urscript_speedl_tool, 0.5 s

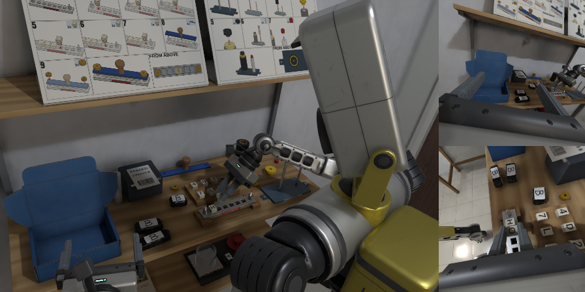R 71 692 836, -56 76 -31, -49 0 87, 23. L -173 512 446, -26 7 96, 97 4 26, 110. Base. Camera 774, 5 52 85, 100 -9 0

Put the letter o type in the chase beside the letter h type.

speedl(in_tool([-0.013, -0.005, 0.024, 0.00, 0.00, 0.00]), a=5) # right
rq_move(255) # right
speedl(in_tool([0.000, 0.000, 0.000, 0.00, 0.00, 0.00]), a=5) # left
rq_move(0) # left
set_base([0.000, 0.000, 0.000])
